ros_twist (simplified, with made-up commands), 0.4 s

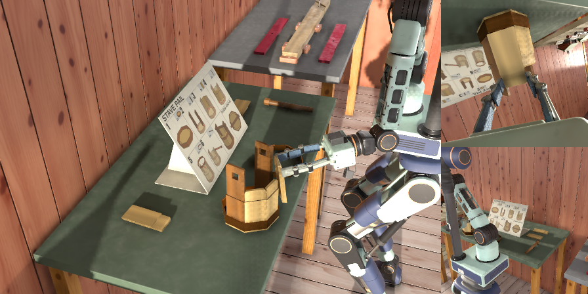R 287 492 984, 85 50 -18, -51 86 1, 57. Base. Camera -3 1640 1856, 32 -76 -57, -93 -37 -3

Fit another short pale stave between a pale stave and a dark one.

twist: {linear: {x: 0.007, y: 0.005, z: -0.013}, angular: {x: 0.18, y: -0.31, z: 0.00}}
gripper: {position: 0.047}
cmd_vel: {linear: {x: 0.000, y: 0.000}, angular: {z: 0.000}}
